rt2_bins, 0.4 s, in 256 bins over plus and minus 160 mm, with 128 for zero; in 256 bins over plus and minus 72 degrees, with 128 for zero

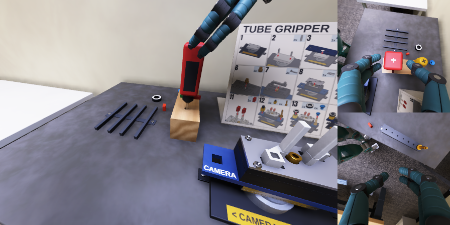R 329 -329 274, 0 -1 -100, 85 -53 0, 22, tips 0 -20 145, 12 19 146, -12 20 147. L 396 208 226, -36 50 -79, 81 58 0, 55, tips 0 37 145, 12 -36 147, -12 -36 147. Base. Head 46 34. Camera 170 63 240, 57 59 -57, 72 -70 0

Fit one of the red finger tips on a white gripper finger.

0 128 128 128 128 128 128 210 128 128 128 128 128 128 128 128 128 130 126 163 127 127 128 142 128 128 128 128 128 128 128 128 128 128 128 128 128 128
